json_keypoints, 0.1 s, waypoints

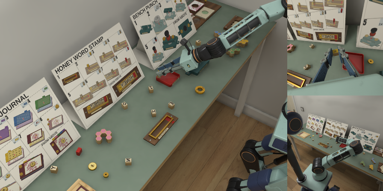R 647 40 110, 76 23 -61, 29 -96 0, 23. Base. Camera 151 1122 1175, 33 -61 -72, -87 -49 1
{"arm": {"points": [556.0, 12.3, 183.3, 640.8, 60.5, 110.2, 653.1, 19.7, 110.0]}, "base": [0.0, 0.0, 0.000]}

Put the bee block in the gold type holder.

{"arm": {"points": [551.4, 51.8, 183.3, 621.8, 118.0, 110.2, 639.7, 90.6, 110.1]}}
